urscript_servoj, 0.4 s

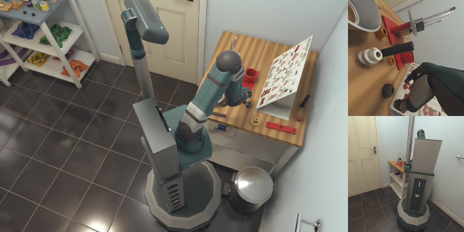R joints -19 31 140 -45 -41, 505 142 820, 49 -25 -84, 62 77 13, 33, tips 15 14 124, 15 80 126, 6 43 74. Torso joints 578. Base. Camera -174 -508 2125, 16 49 -86, 92 -40 -6
servoj([-0.3316, 0.5457, 2.4431, -0.7877, -0.7200])
rq_move(167)
set_thumb([0.015, 0.014, 0.124])
set_index([0.015, 0.080, 0.126])
set_middle([0.006, 0.043, 0.074])
set_torso([0.578])
set_base([0.000, 0.000, 0.0000])

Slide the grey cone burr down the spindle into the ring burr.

servoj([-0.3057, 0.5272, 2.4173, -0.6951, -0.4304])
rq_move(168)
set_thumb([0.015, 0.013, 0.124])
set_base([0.000, 0.000, 0.0002])
